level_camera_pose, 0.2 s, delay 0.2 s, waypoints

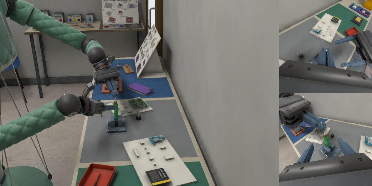R -161 600 1194, 56 37 74, 79 0 -61, 80. L -121 570 1248, 42 65 -63, -83 0 -56, 3. Base. Camera 743, -1 42 91, 100 2 0
R460650548556537574579500439080 L470643562542565437417500444003 B500500500

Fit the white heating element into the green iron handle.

R460650549556537574580500439080 L470645561543565437417500444000 B499500500
